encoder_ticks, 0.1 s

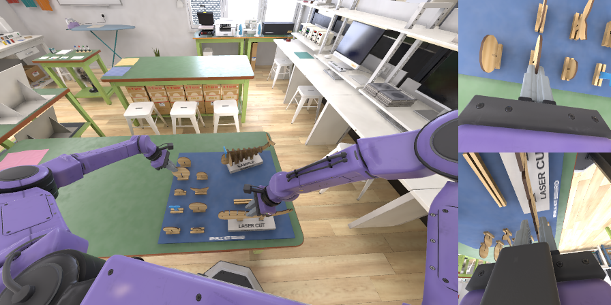R joints 129 6 28 119 5 -17 93, 369 -21 149, -10 41 -91, -97 -24 0, 19. L joints 87 69 67 82 104 64 -96, 522 385 107, 11 -42 -90, -97 -24 0, 3. Torso joints 787. Base. Camera 129 17 761, 65 13 -75, 20 -98 0
3519,2114,2363,3404,2107,1859,3109,19,3035,2832,2805,2976,3229,2778,957,3,787,0,0,2048

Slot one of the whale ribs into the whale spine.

3643,2163,2354,3454,2139,1764,3142,26,3099,2893,2797,3134,3134,2737,1203,0,787,0,0,2048
